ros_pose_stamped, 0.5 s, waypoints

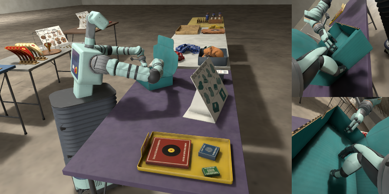R 537 -66 15, 0 1 -100, 32 95 1, 50, tips 13 9 104, 18 70 106, 3 74 105. L 539 111 35, 1 -8 -100, -1 100 -8, 4, tips 13 -33 102, 16 -49 103, 4 -50 104. Base. Camera -257 -1576 698, 38 82 -43, 89 -45 -6
right_pose: {position: {x: 0.5369, y: -0.0660, z: 0.0149}, orientation: {x: 0.163, y: 0.987, z: 0.003, w: 0.001}}
right_gripper: {position: 0.0499}
right_thumb: {thumb_x: 0.0127, thumb_y: 0.0091, thumb_z: 0.1043}
right_index: {index_x: 0.0177, index_y: 0.0696, index_z: 0.1055}
right_middle: {middle_x: 0.0034, middle_y: 0.0737, middle_z: 0.1050}
left_pose: {position: {x: 0.5391, y: 0.1107, z: 0.0354}, orientation: {x: -0.005, y: 0.999, z: -0.042, w: 0.005}}
left_gripper: {position: 0.0038}
left_thumb: {thumb_x: 0.0128, thumb_y: -0.0331, thumb_z: 0.1021}
left_index: {index_x: 0.0157, index_y: -0.0489, index_z: 0.1032}
left_middle: {middle_x: 0.0040, middle_y: -0.0501, middle_z: 0.1035}
base: {forward: 0.0000, left: 0.0000, turn_left: 0.000}

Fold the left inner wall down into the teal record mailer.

right_pose: {position: {x: 0.5362, y: -0.0679, z: 0.0064}, orientation: {x: 0.155, y: 0.988, z: 0.000, w: -0.001}}
right_gripper: {position: 0.0553}
right_thumb: {thumb_x: 0.0123, thumb_y: 0.0052, thumb_z: 0.1044}
right_index: {index_x: 0.0173, index_y: 0.0729, index_z: 0.1060}
right_middle: {middle_x: 0.0033, middle_y: 0.0733, middle_z: 0.1055}
left_pose: {position: {x: 0.5396, y: 0.1100, z: 0.0392}, orientation: {x: -0.006, y: 0.999, z: -0.038, w: 0.001}}
left_gripper: {position: 0.0000}
left_thumb: {thumb_x: 0.0158, thumb_y: -0.0567, thumb_z: 0.0900}
left_index: {index_x: 0.0165, index_y: -0.0336, index_z: 0.0980}
left_middle: {middle_x: 0.0040, middle_y: -0.0409, middle_z: 0.1005}
base: {forward: 0.0004, left: 0.0001, turn_left: -0.001}
